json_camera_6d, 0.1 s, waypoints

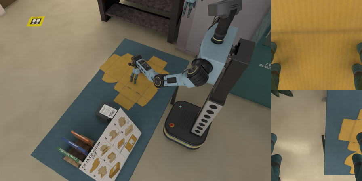R 402 -605 1440, 4 54 84, -47 75 -46, 112, tips 19 -66 131, 19 66 131, -19 66 131, -19 -66 131. L 18 -118 1645, 4 54 84, 62 -67 41, 112, tips 19 66 131, 19 -66 131, -19 -66 131, -19 66 131. Base. Camera 2121, -4 -54 -84
{"right": {"position": [0.402, -0.605, 1.440], "rotation": [0.879, 0.381, -0.285, -0.475, 0.749, -0.462], "gripper": 0.112, "thumb": [0.019, -0.066, 0.131], "index": [0.019, 0.066, 0.131], "middle": [-0.019, 0.066, 0.131], "ring": [-0.019, -0.066, 0.131]}, "left": {"position": [0.018, -0.118, 1.645], "rotation": [-0.783, -0.505, 0.363, 0.621, -0.671, 0.405], "gripper": 0.112, "thumb": [0.019, 0.066, 0.131], "index": [0.019, -0.066, 0.131], "middle": [-0.019, -0.066, 0.131], "ring": [-0.019, 0.066, 0.131]}, "base": [0.000, 0.000, 0.000]}

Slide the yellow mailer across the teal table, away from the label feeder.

{"right": {"position": [0.402, -0.605, 1.440], "rotation": [0.879, 0.382, -0.284, -0.475, 0.750, -0.461], "gripper": 0.112, "thumb": [0.019, -0.066, 0.131], "index": [0.019, 0.066, 0.131], "middle": [-0.019, 0.066, 0.131], "ring": [-0.019, -0.066, 0.131]}, "left": {"position": [0.018, -0.113, 1.652], "rotation": [-0.783, -0.507, 0.361, 0.621, -0.670, 0.407], "gripper": 0.112, "thumb": [0.019, 0.066, 0.131], "index": [0.019, -0.066, 0.131], "middle": [-0.019, -0.066, 0.131], "ring": [-0.019, 0.066, 0.131]}, "base": [0.000, -0.001, 0.000]}
